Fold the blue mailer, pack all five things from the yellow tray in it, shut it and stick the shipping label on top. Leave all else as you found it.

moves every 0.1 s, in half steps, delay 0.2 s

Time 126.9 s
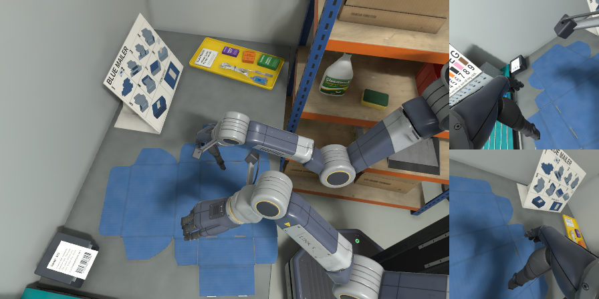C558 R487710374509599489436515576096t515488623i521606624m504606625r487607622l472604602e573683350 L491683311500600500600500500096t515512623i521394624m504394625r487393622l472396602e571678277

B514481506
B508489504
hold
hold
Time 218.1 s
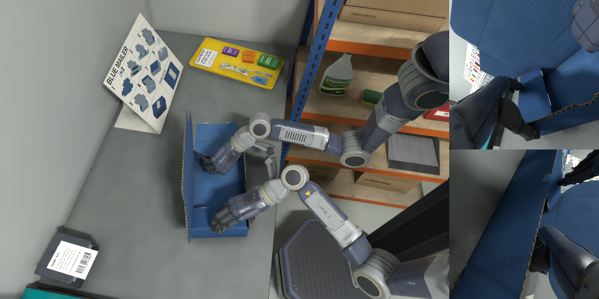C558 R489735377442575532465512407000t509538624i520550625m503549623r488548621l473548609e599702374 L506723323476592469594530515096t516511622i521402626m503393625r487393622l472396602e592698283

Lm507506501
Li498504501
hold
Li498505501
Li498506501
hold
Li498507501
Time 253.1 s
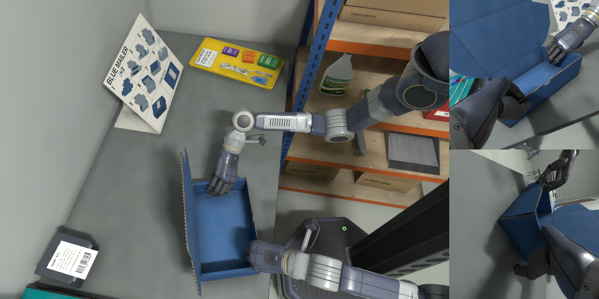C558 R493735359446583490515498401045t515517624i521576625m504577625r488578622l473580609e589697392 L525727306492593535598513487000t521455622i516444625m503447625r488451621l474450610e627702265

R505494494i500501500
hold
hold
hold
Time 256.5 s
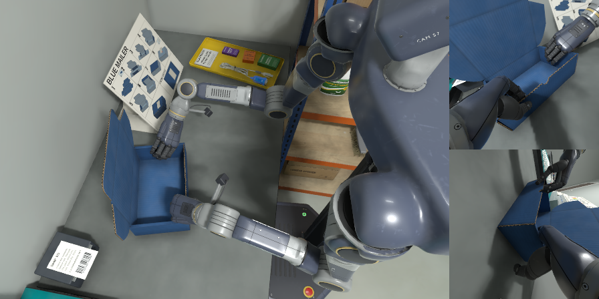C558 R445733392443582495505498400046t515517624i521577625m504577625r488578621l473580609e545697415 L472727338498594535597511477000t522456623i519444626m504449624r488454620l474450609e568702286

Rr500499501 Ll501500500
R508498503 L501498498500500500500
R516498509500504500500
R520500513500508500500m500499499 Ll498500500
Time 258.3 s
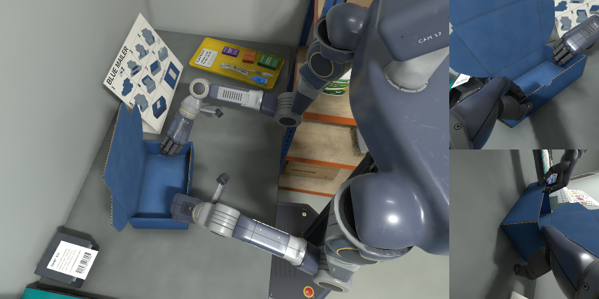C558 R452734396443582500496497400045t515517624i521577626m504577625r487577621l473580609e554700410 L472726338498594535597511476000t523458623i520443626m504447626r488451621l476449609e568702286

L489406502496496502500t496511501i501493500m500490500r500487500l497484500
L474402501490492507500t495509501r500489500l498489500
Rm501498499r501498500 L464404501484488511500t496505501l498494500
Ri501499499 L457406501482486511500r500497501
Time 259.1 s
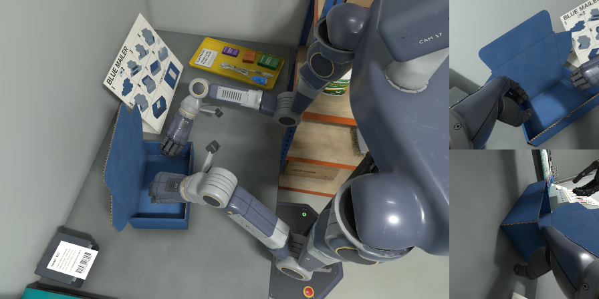C558 R453735396444583500496497400045t515516624i522576625m504577625r488577622l473580609e553700411 L461694337486597521597517486021t516471624i521435626m504435625r488434622l473432609e544702295

Ri499500501r500499500 L454410501482486511500
Rm500498500 L456410499482486514500
L450414500483488512500
L437426501486490509500
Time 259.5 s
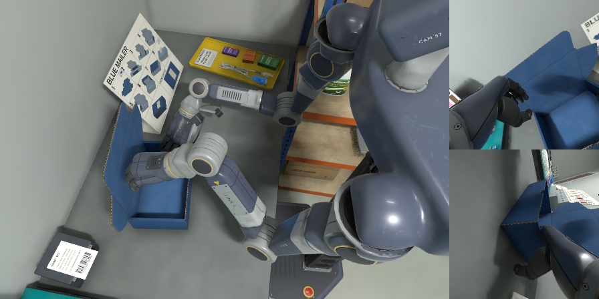C558 R453735396444583500496497400046t515516624i522577625m504577625r488577622l473580609e553700411 L452676337477597508597523493022t515471624i521435626m504435625r488434622l472432609e523694304

Rm499499500r499499499 L432454501491494506500
L434492501
L450526500
Rr500499500 L473546500
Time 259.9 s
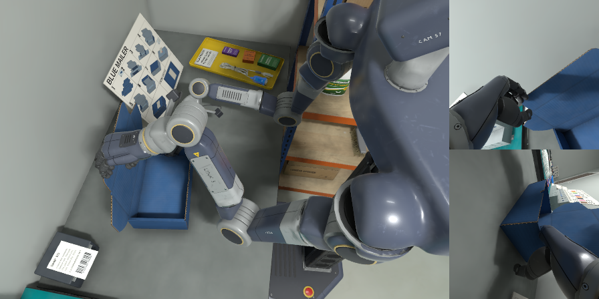C558 R453735396444583500496497400046t515516624i521577626m504577625r488578622l473580609e553700411 L437658336470595493595530499022t515471624i521435626m504435625r488434622l472432609e509682310

Ri500499499 L493542500
L500520500
hold
Rm501499500
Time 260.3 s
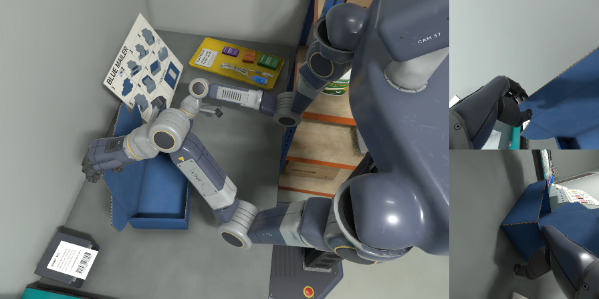C558 R453735396444583500496497400046t515516624i521577625m503577625r487578621l473580609e553700411 L430665336470595493595530498022t515471624i521435626m504435625r488434622l472432609e510684308

hold
Rr501499500
Ri500500501
Rr501499501
L500500503
hold
L502498501
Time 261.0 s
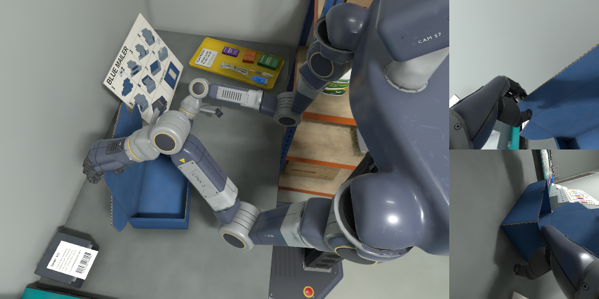C558 R453735396444583500496497400046t515516624i521577626m504577625r488578622l473580609e553700411 L430666336469595494595531498022t515471624i521435626m504435625r488434622l472432609e511684308

Rr499499499
Lt500497500i500505500m500504500r500505500l500505500
Lt500496500r500506500
Ri500499499 Li500506499m500505500r500506500l500505500
Rm499498500 Lt500497500i500506499m500505500r500506500l500505500
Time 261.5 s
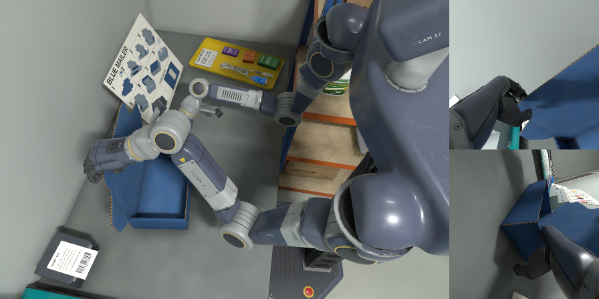C558 R453735396444583500496497400046t515516624i521577626m504577625r487578622l473580609e553700411 L430666336469595494595531498020t515471624i521436626m504436625r488435622l472434609e511684308

Lt500497500i500505500m500505500r500506500l500505500
Rr500498500 Lt500497500m500505500r500506499l500506500
Lt500497500i500504500m500505500r500506499l500506500
Ri501500500 Lt500497500i500505500m500505500
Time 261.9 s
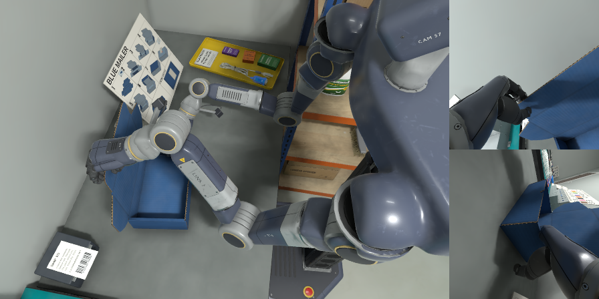C558 R453735396444583500496497400046t515516624i521577625m503577625r487578621l473580609e553700411 L430666336469595494595531498007t515466624i521444625m504443625r488444622l472442609e511684308

Lt500501500i500502500m500500499r500501500l500504500
Rm501499500 Lt500494498i500502499m500500499r500502499
Lt501488496i500504498m500501499
Lt502484495i500506497m500503499r500503499
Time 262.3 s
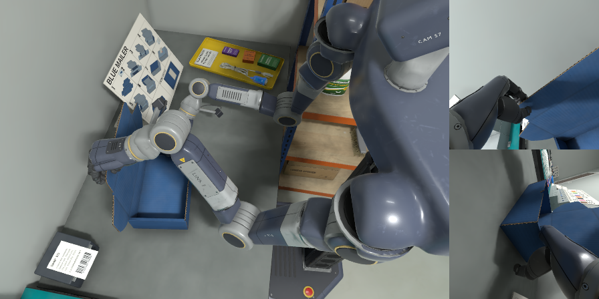C558 R453735396444583500496497400046t515516624i522577625m503577625r487578622l473580609e553700411 L430666336469595494595531498003t515465624i521448625m504447625r487447622l472448610e511684308

Ri499500501r501499500 L504500501499500504500
L524504501500500520500t501486495i499507497m500504499r501504498l500501500
L547510500501500538500r501505498
L559518501501500546500
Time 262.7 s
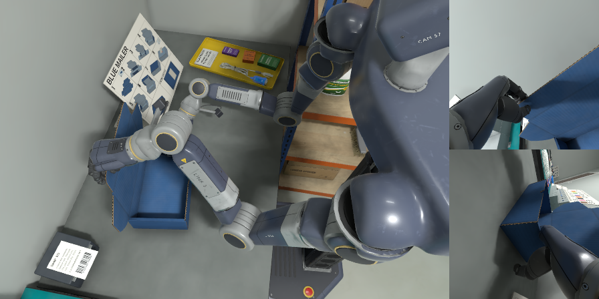C558 R453735396444583500496497400046t515516624i521578626m504577625r488578622l473580609e553700411 L431666336466594493594534498000t515462623i521448625m504447625r487447622l472449609e511685308

Ri500499500 L557526500501498546500i500508497m501505498
L546536499501498546500
Rr500499500 L536544499501500546500
Ri500499499 L527550498501500546500
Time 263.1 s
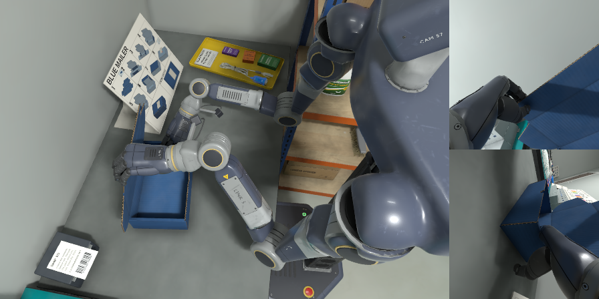C558 R453735396444583500495497400046t515516624i521577626m504577626r488578622l473580609e553700411 L442668336436577494577564499000t515461623i521448625m504447625r487446623l472449609e531698299

Rm499498500r499499499 L518558499502498544500t502488496m500505497r501505498
L508566499502498541500
L500568500500500537500
Rm500498499r500498500 L496550502499502524500
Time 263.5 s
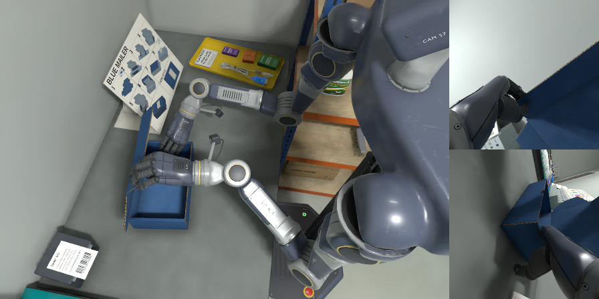C558 R453735396444583500495497400046t515516624i521577625m504578626r487578621l473580609e553700411 L448673336413549494549587500000t515456621i521445626m504444626r486443623l472449609e554703289

L496526502
Lt502488495i499510496r501503499
hold
Rt500499500i500501501m501500500r501500500l500501500 L496508502t502489496i499509497m500505498
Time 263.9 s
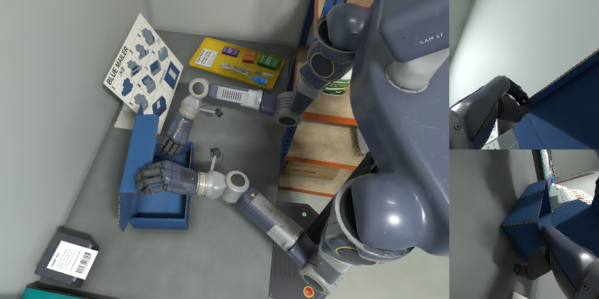C558 R453735396444583500496497400046t515516624i521577625m503577625r487578621l473580609e553700411 L448679336407535495535594499000t515459623i521445626m504444626r487445623l472449609e562703286

L499500502500498490500t501495498i500504499m500502499r500501499
L503488500500498480500t500501500i500499500m500499500r499500500
L504478501501500476500t500502500i500498500m500498500r500498500l500498500
L507474500499500474500t500503500i500497500m500497500r500497500l500496500
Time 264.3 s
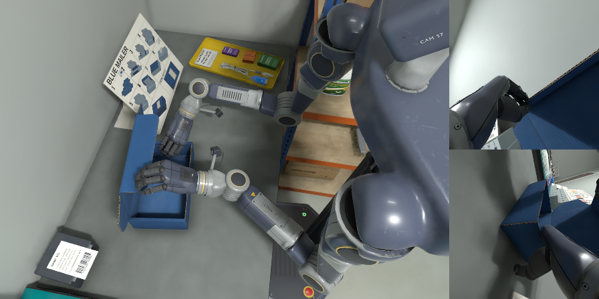C558 R453735396444583500496497400047t515516624i521578626m504578625r488578621l473581609e553700411 L448679336408539494539592499000t515459623i521444626m504444626r487444623l472449609e561703287

Rr499500500 L507472500499500474500t500504500i500497499m500496499r500496499l500495500
Ri500500499m500500499 L508468499499500474500t500512501i500489499m500490499r500490499l500484500
L509466492500506473500t500520501i500483499m500483499r500480498l499481500
L509466482504512471500t500526501i500478500m500484500r501480499l499477501
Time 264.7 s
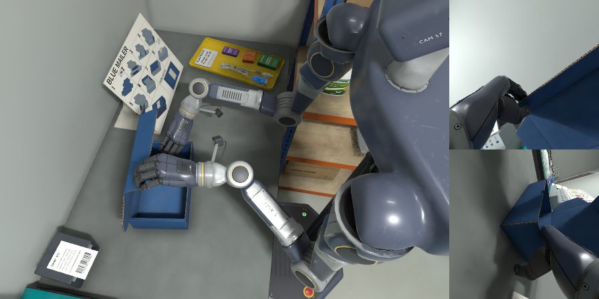C558 R453735396444583500495497400047t515516624i521578626m504578625r488578621l473581609e553700411 L449674336416554494554584499007t515462623i521441626m504440626r487441623l473446609e557703288

L509464474504516471500t500518501m500485500r501487500l499481500
Rm500500501r500500501 L510466473503520472500r501492500l501487499
L520486453487526488500r500496500
L533508429467532508500
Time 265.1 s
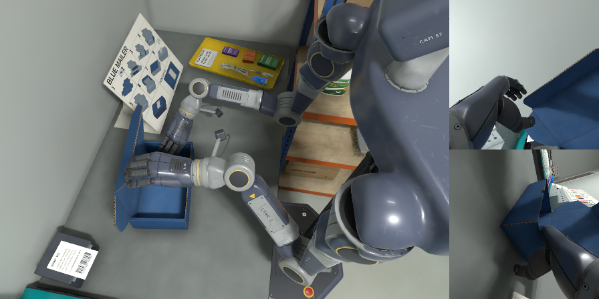C558 R453735396444583500495497400048t515516624i521578625m504578624r487579621l473581609e553700411 L451667333429571501571571496053t515488624i521418626m504421625r487419622l471419611e549703291

Rr500500499 L532522427460532517500
L522526437460530520500
L507534453457532521500
L494540475454534521500
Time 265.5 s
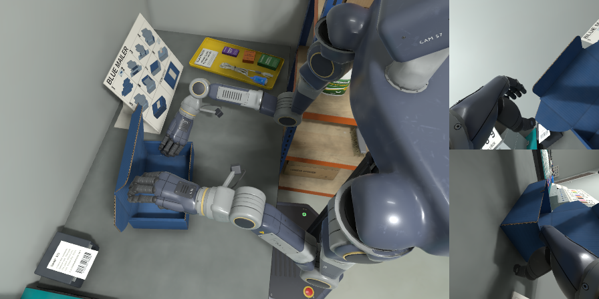C558 R453735396444583500495497400048t515516624i521578625m504579625r487579622l473581609e553700411 L457668320430571503567567468059t515490625i521416625m504416625r488415622l473413609e561703288

R501496496i500500501 L482546491453534523500
R502460487 L474552498452536524500
R504426481 L472554501452538524500
R512408484 L473550502454538525500
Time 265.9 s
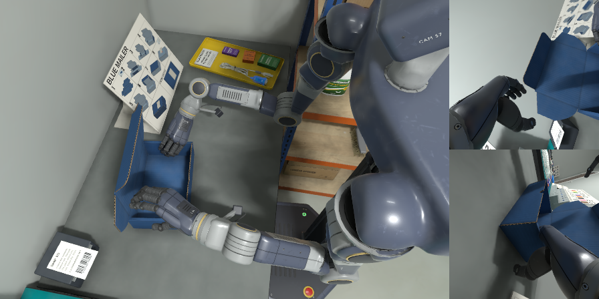C558 R453734396444583501495498400048t515516624i521579625m504579626r487579621l473581609e553700411 L456676313419559499544559432059t515490625i521416625m504416625r487415622l473413609e571702290

R516414499497506498500 L474552501454536525500
R518430523487516490500 L473554500452536524500
R519444544478526483500 L470554500452536521500
R520454557474534478500 L468552499452536521500
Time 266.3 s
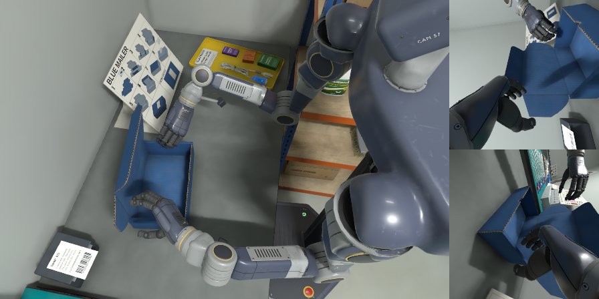C558 R455715394445583501492496400048t515516624i521578626m504578626r487579621l473581609e552700412 L448689313410542506509531405059t515490625i521416625m504416625r487415622l473413609e565703290

R517466548479530482500 L476542499461530519500
R509484524490516490500 L491520498480516510500
L501504498
R503500500500500500500
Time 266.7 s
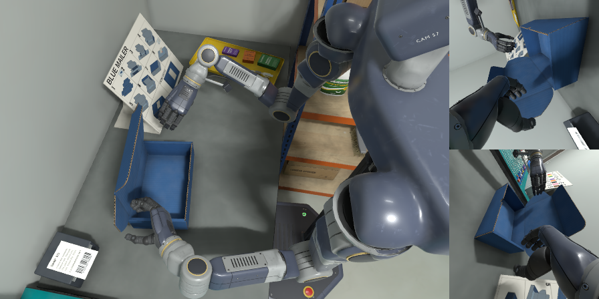C558 R459707404455589498471483406048t515516624i521578626m504578626r487579621l473581609e551699414 L442698314407533516484502401059t515490625i521416625m504416625r487415622l473413609e554703291

hold
hold
R500500507501504498500
R496500522501514496500
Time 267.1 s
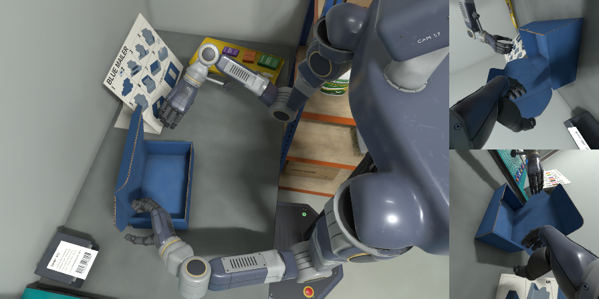C558 R459706405456590497469482407048t515516624i521578626m504578626r487579621l473581609e551699414 L442698313407532517482499402059t515490625i521416625m504416625r487415622l473413609e554703291

R491500538500524493500
R488500556501534488500e489496502
R488500573502544487500e484496498
R488500586500554487500e482498497 L501500498
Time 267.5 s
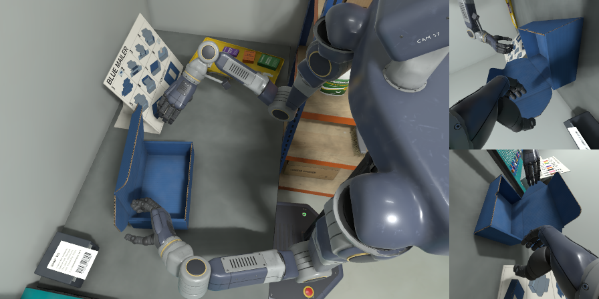C558 R457707411461592503456484411048t515516624i521578626m504578626r487579621l473581609e550699415 L442698313407532516482499402059t515490625i521416625m504416625r487415622l473413609e554703291

R492498601498564486500e478498496
R498496613495572486500e475494494
R505494621492580487500e473492492
R516494626490588490500e472492491
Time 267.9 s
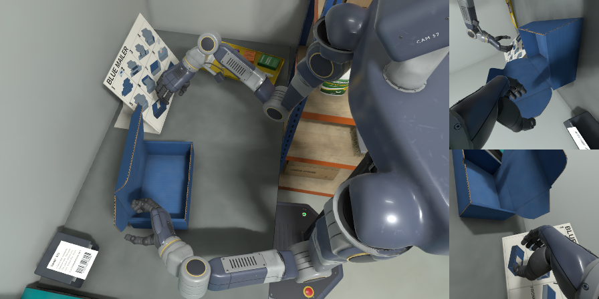C558 R455707432476596516421490439048t515516624i521578626m504578626r487579621l473581609e546698415 L442698313407532516482500402059t515490625i521416625m504416625r487415622l473413609e554703291

R526494629488592493500e470494490
R538498626486596495500e470492487
R549500621486598499500e469492485
R561506613486600502500e469492482
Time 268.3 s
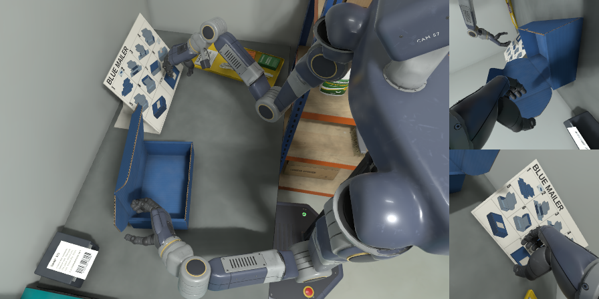C558 R460706461495599516400494502048t515516624i521578626m504578626r487579621l473581609e540696413 L442698313407532516482499402059t515490625i521416625m504416625r487415622l473413609e554703291

R571512603488598503500e467490481
R579516589489596504500e468488479
R584522575491592506500e470488477
R586528559492586504500e471488478
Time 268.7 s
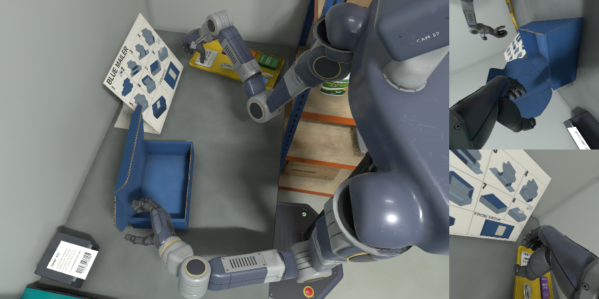C558 R474709484501600505428497570048t515516624i521578626m504578626r487579621l473581609e533694410 L442698313407532516482499402059t515490625i521416625m504416625r487415622l473413609e554703291

R587530545493580502500e473488480
R582532531497574500500e476490479
R577532520500566500500e478490479
R569530511501556498500e480490480
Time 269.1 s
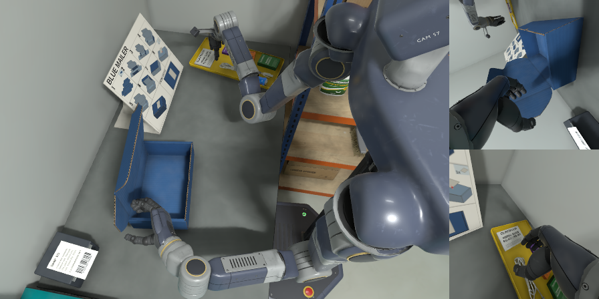C558 R492715496499600498484502599048t515516624i521578626m504578626r487579621l473581609e527692405 L442698313407532516482499402059t515490625i521416625m504416625r487415622l473413609e554703291

R561526505501548498500e483490482
R551524498501540498500e485490486
R542518497502530497500e487492488
R530514497502522497500e492494491
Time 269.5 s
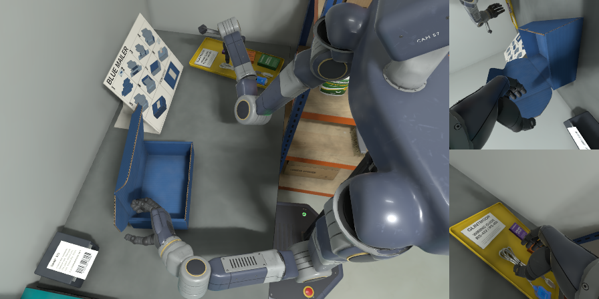C558 R506722499498600499525502597048t515516624i521578626m504578626r487579621l473581609e523690401 L442698313407532516482499402059t515490625i521416625m504416625r487415622l473413609e554703291

R520508497500514497500e495496496
R510504497e497498498
hold
hold
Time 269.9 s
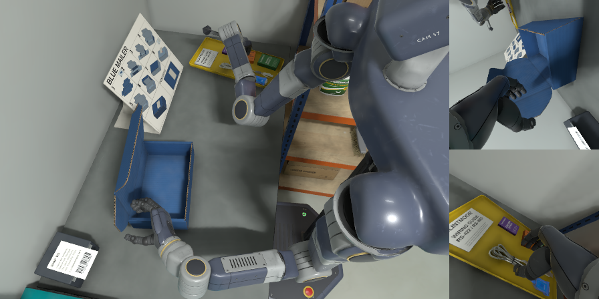C558 R512725498500600500539500592048t515516624i521578626m504578626r487579621l473581609e521688399 L442698313407532516482499402059t515490625i521416625m504416625r487415622l473413609e554703291

hold
hold
R503498500
R503496500
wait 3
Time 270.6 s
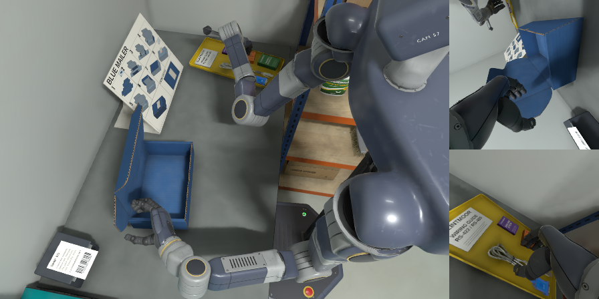C558 R512725498500600499539500592048t515516624i521578626m504578626r487579621l473581609e521688399 L442698313407532516482499402059t515490625i521416625m504416625r487415622l473413609e554703291

R510522490502496501500
R518546483503494500500
R514544488
R506532495
R501526498
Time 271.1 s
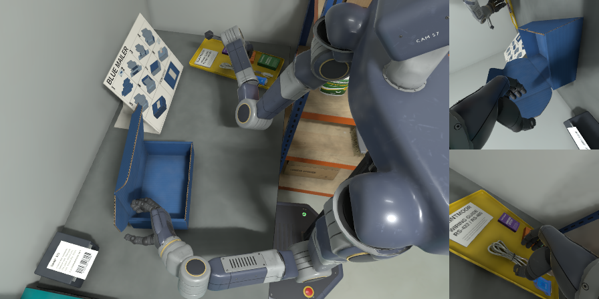C558 R513728497500600500537500593048t515516624i521578626m504578626r487579621l473581609e525691397 L442698313407532516482499402059t515490625i521416625m504416625r487415622l473413609e554703291

R501524498
R503514500
hold
R501498498
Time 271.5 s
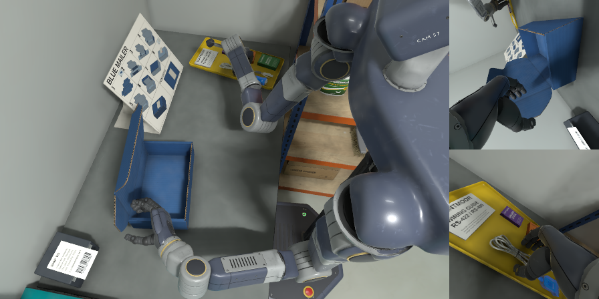C558 R514736496500600501536499593048t515516624i521578626m504578626r487579621l473581609e527693396 L442698313407532516482499402059t515490625i521416625m504416625r487415622l473413609e554703291

hold
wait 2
Rt500505500i500494500m500495500r500495500l500495500
hold
Rt500505500i500493500m500495500r500495500l500495500
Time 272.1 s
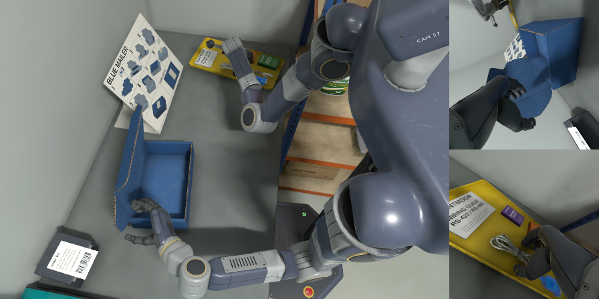C558 R514737496500600501537499593047t515516624i521578626m504578626r487579621l473581609e528693396 L442698313407532516482499402059t515490625i521416625m504416625r487415622l473413609e554703291

Rt500504500i500493500m500495500r500495500l499495500
Rt500504500i500493500m500495500r500495500l499495500
Rt500504500i500492500m500495500r500495500l500495500
Rt500505500i500492499m500495500r500496500l500495500
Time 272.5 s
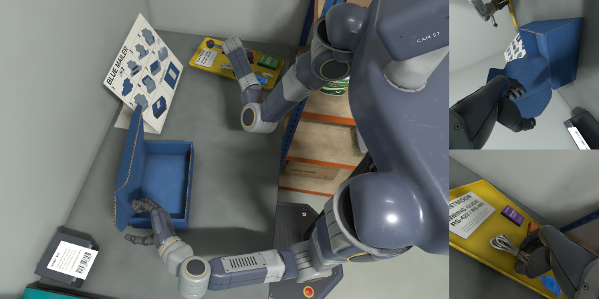C558 R514737496500600501537499593033t515522625i521569626m504571626r487572621l472573609e527693396 L442698313407532516482499402059t515490625i521416625m504416625r487415622l473413609e554703291

Rt500505500i500492499m500494500r500496500l500495500
Rt500505500i500493500m500494500r500496500l500495500
Rt500501500i500499500m500494500r500496500l500495500
Rt500503499i500497499m500499499r500493500l500493500
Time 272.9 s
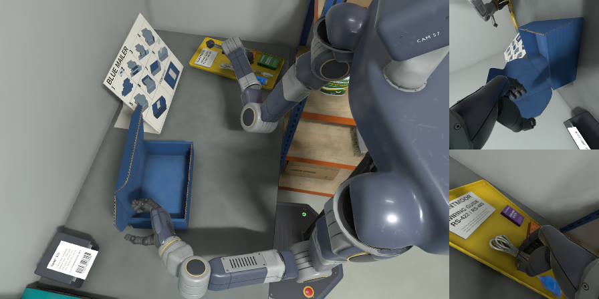C558 R514737496500600501537499593022t515526625i521561626m504565626r487567621l472568609e527693396 L442698313407532516482499402059t515490625i521416625m504416625r487415622l473413609e554703291

Rt501514496i500493497m500498498r500491500l500492500
Rt502525492i499488495m500496497r501498499
Rt503531488i499485494m500493497r501494498
R503496500t502529489
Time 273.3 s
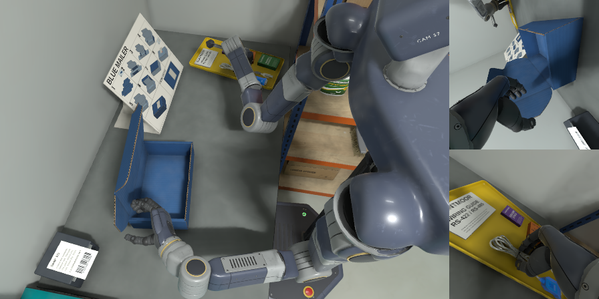C558 R514736496501600501536499593018t515527624i521558625m504561625r487562623l472558609e527693396 L442698313407532516482499402059t515490625i521416625m504416625r487415622l473413609e554703291

R503484500t502528490r501495498
R495458496499498502500t502526491i499484494r501494498
R486426489502494501500i499483493r500496499
R465424474503486502500m500493497r500498499
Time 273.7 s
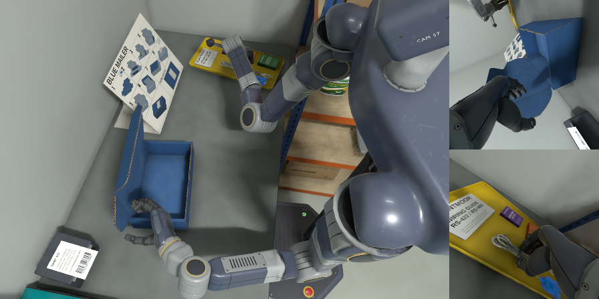C558 R514735496501600501537499593015t516530624i521559626m504561624r487561622l472557609e527693396 L442698313407532516482499402059t515490625i521416625m504416625r487415622l473413609e554703291

R436448455505474504500r500499500e498498469
R417470443505466504500
R414478441505464504500
R417482438506466505500
